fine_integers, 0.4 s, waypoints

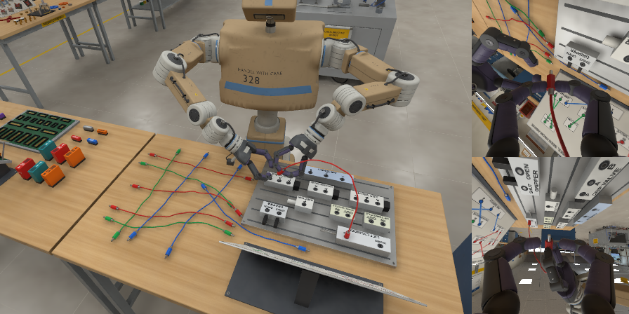R 494 60 174, 7 79 -61, -100 9 0, 26, tips 0 -22 130, 0 20 130. L 503 86 182, 39 -58 -72, 7 79 -60, 7, tips 0 13 130, 0 -11 130. Base. Camera 1176 86 871, -72 -15 -68, -17 98 -4
49429,6033,17435,-15830,17409,7790,2579,0,-2193,12976,0,2046,13017,50331,8587,18167,-867,25870,-8936,741,0,1326,12958,0,-1075,13040,0,0,0

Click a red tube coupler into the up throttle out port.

48623,-3034,19245,-16501,18480,6832,2573,0,-2240,13032,0,2056,13008,51026,15866,17785,770,26125,-7379,0,0,-174,12057,0,1227,11338,6,10,1
